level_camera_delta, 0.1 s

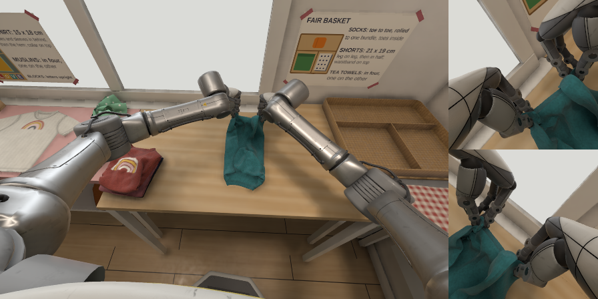R 156 567 617, -9 99 5, -15 -7 99, 0, tips 17 39 134, 26 54 136, 8 56 137, -11 52 132. L 44 566 643, 10 99 3, -44 7 -90, 0, tips 17 -39 134, 26 -54 136, 6 -55 136, -12 -51 131. Base. Head 9 52. Camera 1494, 0 79 62, 100 0 0

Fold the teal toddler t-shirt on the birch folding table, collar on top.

R498480480503499500499t506544476i492475486m497483491r500499500 L498480478502500498500t506455475i492526486m499515491r500500500 B500500500
